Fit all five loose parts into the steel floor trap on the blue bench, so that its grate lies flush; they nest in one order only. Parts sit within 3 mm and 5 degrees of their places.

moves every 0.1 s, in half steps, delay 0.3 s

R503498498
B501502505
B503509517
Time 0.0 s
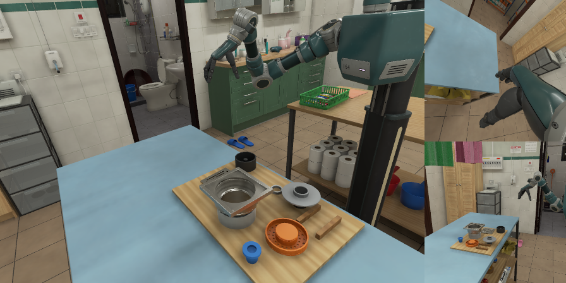C527 R506550487499600500402499480096t515488623i521606624m504606625r487607622l472604602e555564540

B506518534
R501500492 B509526549
B510532561
B511535568
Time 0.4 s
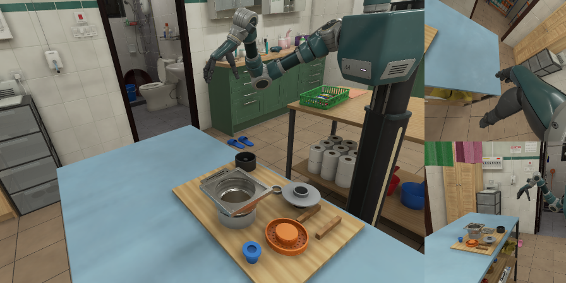C527 R505549477500600499403499475096t515488623i521606624m504606625r487607622l472604602e551564531

B511536569
B511534566
B509531559
B507525548
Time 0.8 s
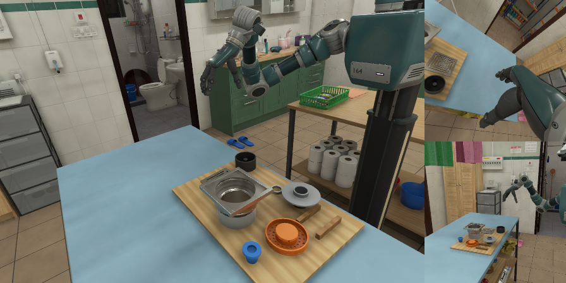C527 R506550433500600500410500457096t515488623i521606624m504606625r487607622l472604602e540564497

B505517533
B503507516
hold
hold
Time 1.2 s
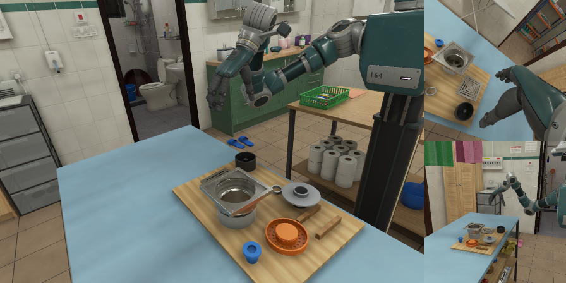C527 R513550401499600500417500444096t515488623i521606624m504606625r487607622l472604602e537564470

hold
hold
hold
hold
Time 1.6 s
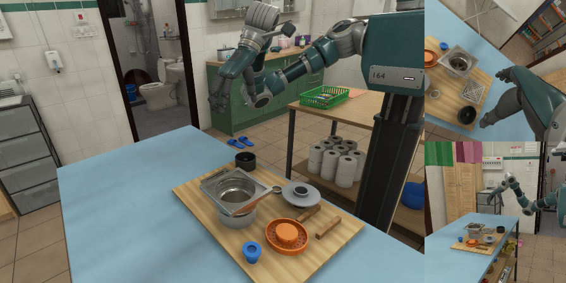C527 R512550402500600500417499444096t515488623i521606624m504606625r487607622l472604602e537564469

hold
hold
hold
Ri499500500m500490500r500497501
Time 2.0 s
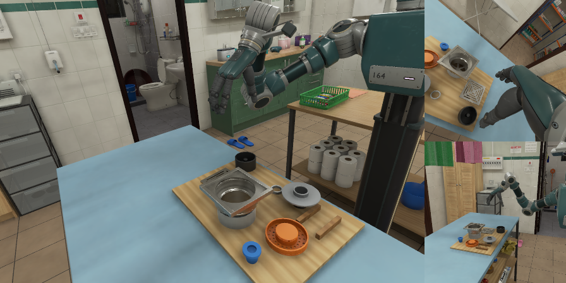C527 R513550401500600500417500444096t515488623i521606624m504606625r487607622l472604602e537564468

Ri497500500m500466493r500476499l501488505
Ri495500500m501445471r501442481l504457504
Ri495500500m502451457r502440455l507437481
Rm502473461r503461449l506450456
Rm501492479r502489464l503478458
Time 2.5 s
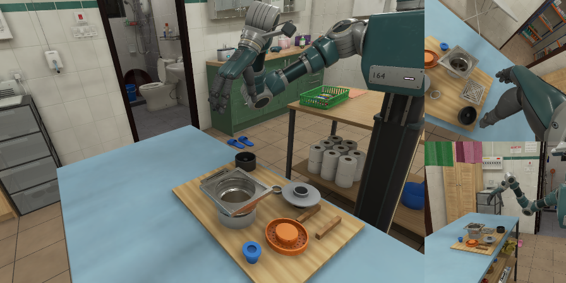C527 R513550401500600500417500444091t515488623i519606624m504583622r487591622l472597606e537564468

Rm500498493l500498477
Rm500499495l500501492
Rr500500498l500500495
R506504501t500505502i500490502
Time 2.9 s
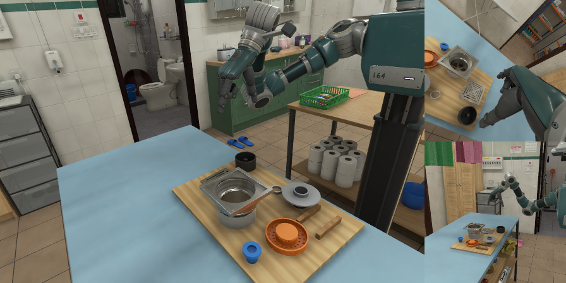C527 R513550401500600500417499444072t515488623i515605624m506544579r490540569l479538566e537564468

R509514506501500502500t500510502i500484502e499496528
R512530513504500502500t500511501i500484501e498492554
R517548520505500504500t500512500i500489500e503492570
R521566522506500505500t500510500i500489500e510494580
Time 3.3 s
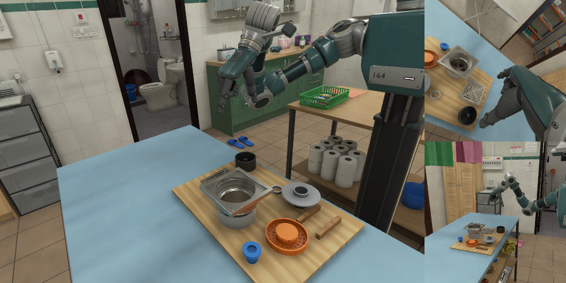C527 R513550401500600500417499444066t515490624i515600625m506543575r490540566l478539560e537564471

R521580522509500506500t500511500i500488500e518504574
R520590520509500506500t500512500i500489500
R519596516509500506500t500510500i500488500
R514592512509500506500t500510500i500488500
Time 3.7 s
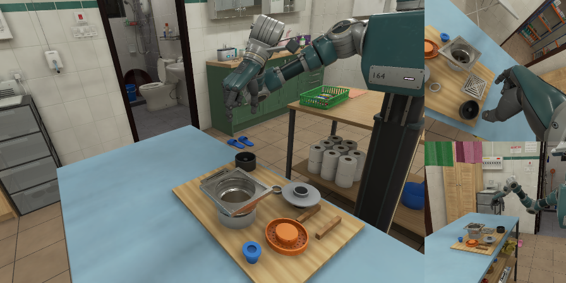C527 R516562405496600504417499444043t515505625i515583626m506543575r490540566l478539559e539563486

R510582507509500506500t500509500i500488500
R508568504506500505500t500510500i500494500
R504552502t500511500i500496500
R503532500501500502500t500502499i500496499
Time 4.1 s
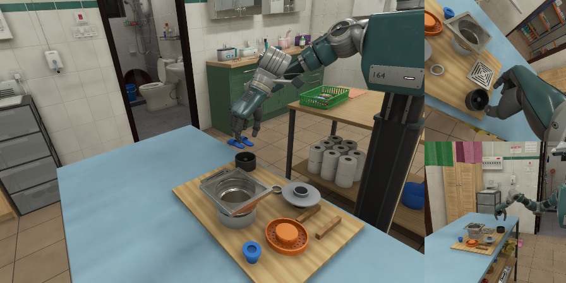C527 R518582409492599512417500444023t515517625i515568626m506543574r490540566l478539559e545569493

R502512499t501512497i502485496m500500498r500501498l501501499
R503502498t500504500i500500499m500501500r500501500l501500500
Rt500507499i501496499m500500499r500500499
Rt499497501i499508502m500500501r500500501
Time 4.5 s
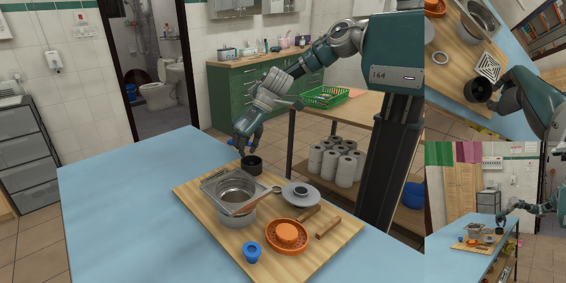C527 R519592409490599514417500444011t515527624i515561625m506543574r490540566l478539559e548572495

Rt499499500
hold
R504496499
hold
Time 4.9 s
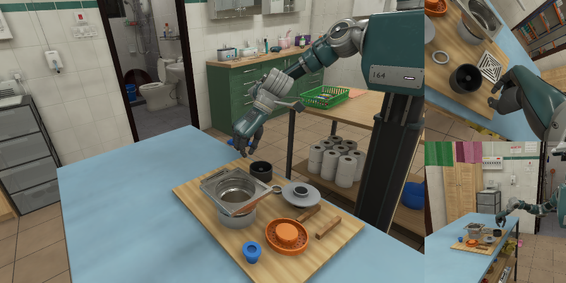C527 R519592409490599514417500444004t515532624i516559625m506544574r490540566l479539559e548572495

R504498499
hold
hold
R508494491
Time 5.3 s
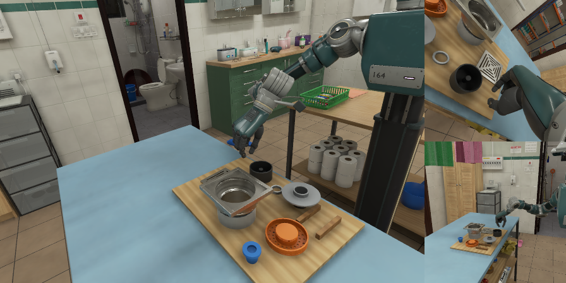C527 R519592409490599514417500444007t515531624i516562625m506544574r490540566l479539559e548572495

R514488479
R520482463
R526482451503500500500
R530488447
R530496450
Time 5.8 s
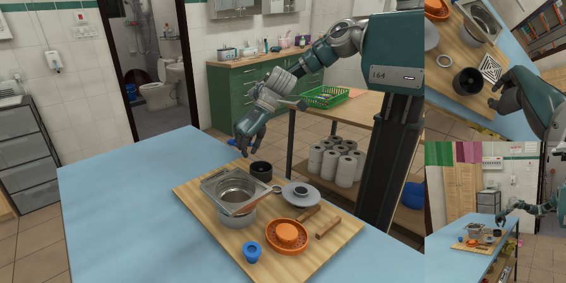C527 R521590405490599514417500444007t515531624i516562625m506544574r490540566l479539559e547573490

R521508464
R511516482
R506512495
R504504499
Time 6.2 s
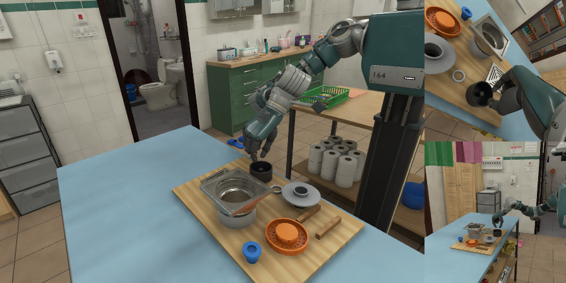C527 R526589395490598515417500444007t515531624i516562625m506544574r490540566l479539559e546575477

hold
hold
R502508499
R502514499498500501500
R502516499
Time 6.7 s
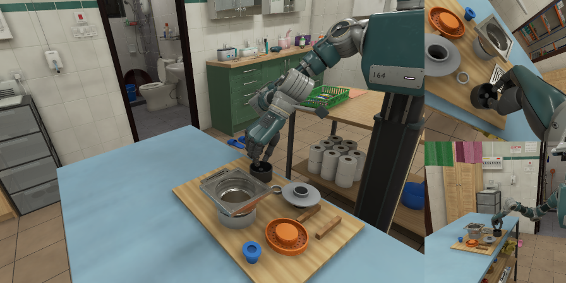C527 R527591394490598515417500444007t515531624i516562625m506544574r490540566l479539559e546576477

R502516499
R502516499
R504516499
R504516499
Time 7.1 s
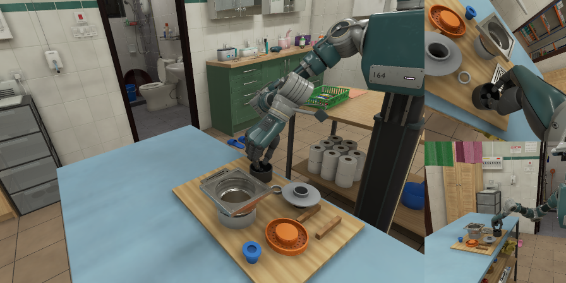C527 R527594394490598514417500444007t515531624i516562625m506544574r490540566l479539559e547577478

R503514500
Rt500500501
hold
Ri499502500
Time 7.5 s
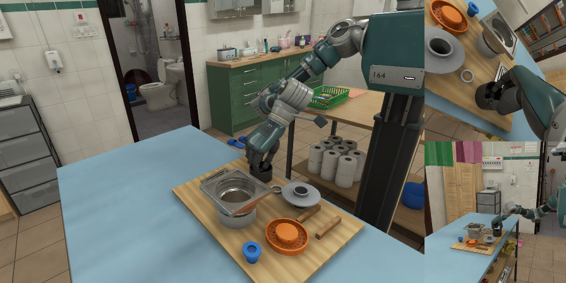C527 R527598394490598514417500444006t515531624i516561625m506544574r490540566l479539559e548578479

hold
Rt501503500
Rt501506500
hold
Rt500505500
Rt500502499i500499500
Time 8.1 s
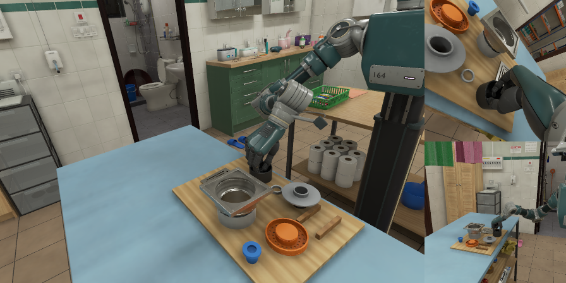C527 R527598394490598514417500444004t515533625i515561625m506544574r490540566l479539559e549579480

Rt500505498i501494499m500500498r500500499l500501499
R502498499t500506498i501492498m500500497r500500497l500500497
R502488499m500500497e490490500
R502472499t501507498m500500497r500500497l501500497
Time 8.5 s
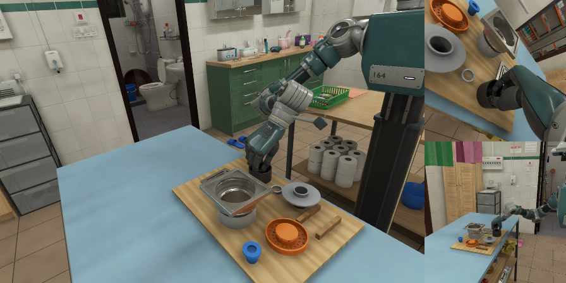C527 R527598394490598514417500444001t515537624i515562625m506544574r490540566l479539559e549579480

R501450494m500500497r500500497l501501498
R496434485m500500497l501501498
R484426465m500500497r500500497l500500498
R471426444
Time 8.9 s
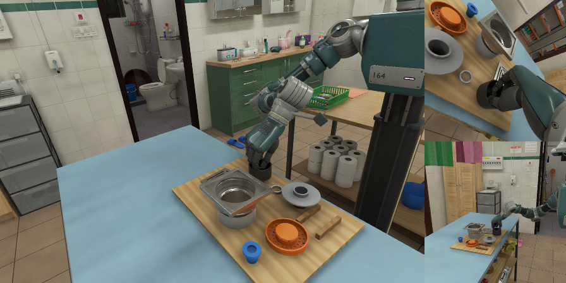C527 R526593394490598514417500444000t515537624i515561625m506544570r491540562l479539556e546576478

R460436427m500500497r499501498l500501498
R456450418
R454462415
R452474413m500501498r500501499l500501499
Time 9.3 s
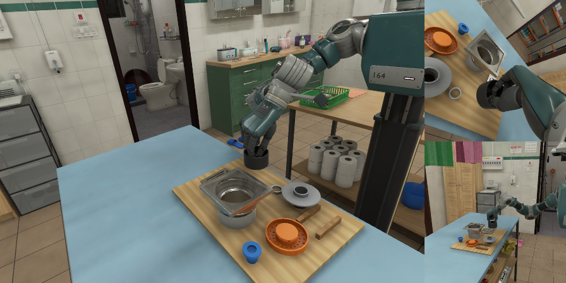C527 R520578383490598514417500444000t515537624i515561625m506544567r490540559l479540553e541570463

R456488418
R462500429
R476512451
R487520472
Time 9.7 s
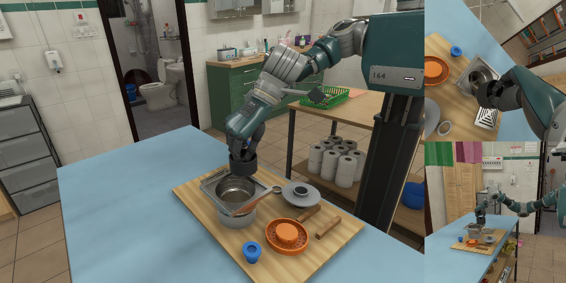C527 R510572365491598515417501444001t515537624i515561625m507545565r490542558l479541552e539562446

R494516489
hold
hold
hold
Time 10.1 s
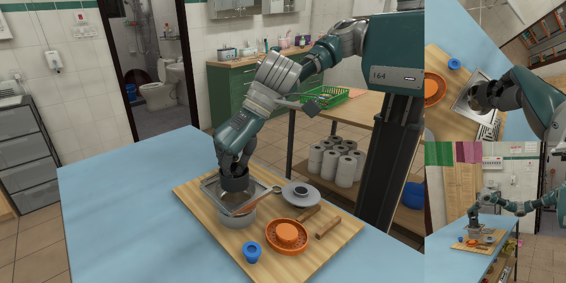C527 R505575357490598515417500444001t515537624i515561625m507545564r490542558l479542552e541561440

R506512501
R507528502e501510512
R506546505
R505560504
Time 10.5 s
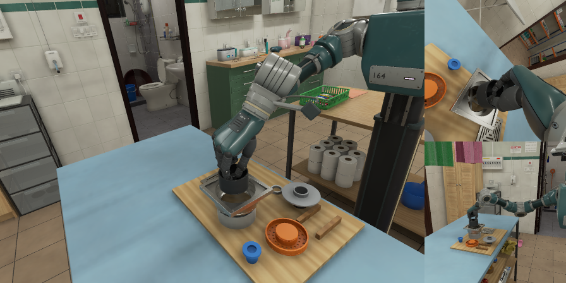C527 R505576357490598514417500444001t515537624i515561625m507545564r490542558l479542552e541561441

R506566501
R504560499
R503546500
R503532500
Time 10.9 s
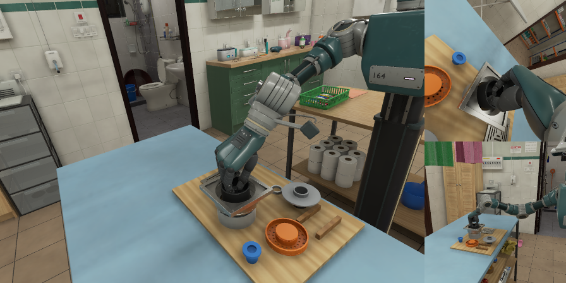C527 R506588358490598514417500444001t515537624i515561625m507545564r490542558l479542552e543566444

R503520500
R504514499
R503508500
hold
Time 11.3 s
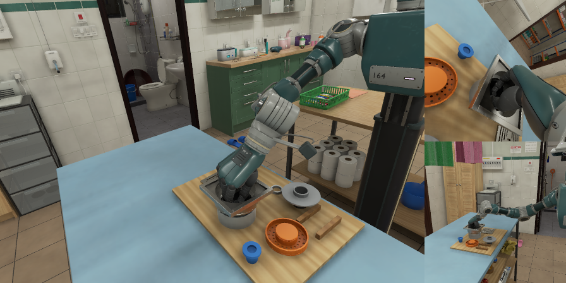C527 R506596358490598514417500444001t515537624i515561625m507545564r490542558l479542552e544570445

R503500500
hold
Rt501505499i501495499
Rt500502500i500498500
Rt500499500i500501500
R502492499t500499500i500501500
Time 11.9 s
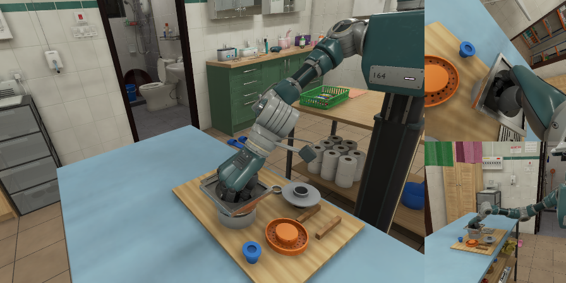C527 R506597358490598514417500444001t515537625i515562625m507545564r490542558l479542552e545570445

R502480499
R503460500
R504444499
R503442500t500497500m500499503r500500502l500499502
R503448498i500499500m500499505r500499504l500498504
R502470499t500497500m500501505l500499503
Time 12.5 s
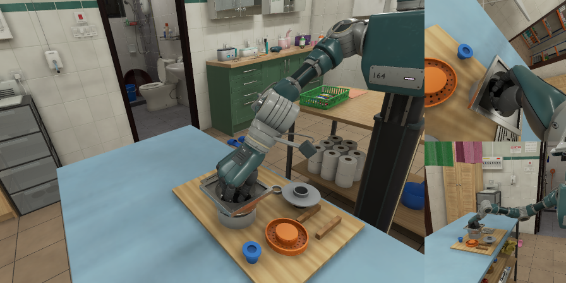C527 R506591358490598514417499444003t515536625i516563625m507545564r490542558l479542552e543568444

R503488500m500501504l500500503
R503498500m500501503r500500502l500500503
Rr500500502l500500502
R503498500t500497500i499502500m499500502r500500502l500500502
